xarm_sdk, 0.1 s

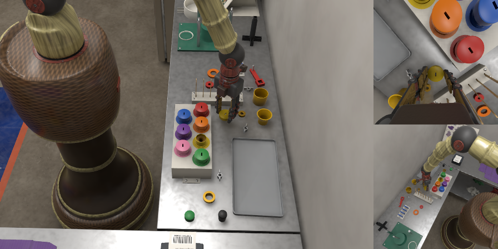R 602 -81 51, 1 0 -100, -79 61 -1, 45. Camera 474 -974 1093, -1 62 -78, 100 1 0
arm.set_servo_cartesian([602.4, -80.8, 51.0, -179.7, 0.3, -127.7])
arm.set_gripper_position(290)

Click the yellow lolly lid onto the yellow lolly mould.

arm.set_servo_cartesian([596.4, -91.0, 96.2, -179.9, 0.1, -125.2])
arm.set_gripper_position(239)
